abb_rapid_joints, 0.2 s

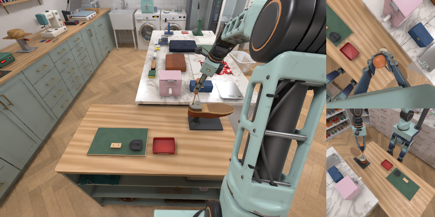R joints 14 26 6 87 11 54 -78, 619 -37 332, 26 17 -95, 87 -46 15, 32. Torso joints 445. Base. Camera 1 136 765, 72 1 -69, 2 -100 0
MoveAbsJ [13.5,26.4,5.9,87.3,11.4,53.5,-77.7], vmax, fine, tool0;
g_MoveTo 31.6;
Set_torso [444.8];
Set_base [0.0,0.0,0.0];

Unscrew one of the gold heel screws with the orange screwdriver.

MoveAbsJ [17.0,30.9,11.1,80.6,7.2,60.5,-100.2], vmax, fine, tool0;
g_MoveTo 0.0;
Set_base [0.0,0.2,0.0];
